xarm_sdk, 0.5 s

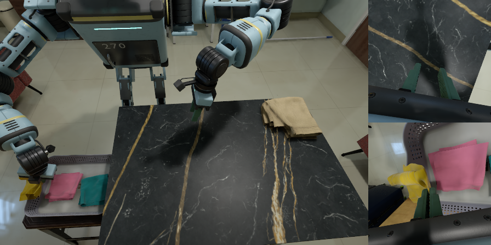R 555 -383 666, 0 -38 -92, 2 92 -38, 3. L 450 258 927, 8 -20 -98, -100 -1 -9, 36. Base. Camera 876 184 1471, -58 5 -81, 8 100 1
right.set_servo_cartesian([555.3, -382.8, 665.9, -157.4, 0.5, 178.8])
right.set_gripper_position(26)
left.set_servo_cartesian([450.1, 258.2, 926.8, -175.0, -11.8, -90.6])
left.set_gripper_position(281)
base.move(0.0, 0.0, 0.0)

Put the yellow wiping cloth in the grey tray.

right.set_servo_cartesian([554.5, -358.8, 644.9, -153.9, 0.4, 178.7])
right.set_gripper_position(29)
